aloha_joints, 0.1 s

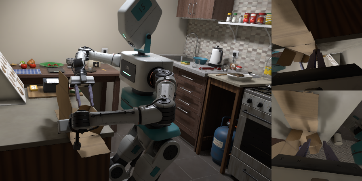R joints 95 47 -95 121 108 -45 155, 375 9 920, 0 70 -71, -100 -3 -2, 56. L joints 75 61 -82 78 143 -73 94, 502 221 890, 0 -85 -53, 100 1 -1, 6. Torso joints 279. Base. Camera 697 1237 1385, -43 -86 -28, -90 42 9
[1.311, 1.073, -1.432, 1.359, 2.493, -1.269, 1.635, 0.05, 1.654, 0.821, -1.659, 2.117, 1.888, -0.782, 2.706, 0.44, 0.279, 0.000, 0.000, 0.000]

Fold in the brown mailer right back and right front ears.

[1.308, 1.069, -1.434, 1.351, 2.490, -1.274, 1.625, 0.00, 1.882, 0.657, -1.658, 1.975, 1.955, -1.106, 2.808, 0.64, 0.279, 0.000, 0.000, 0.000]
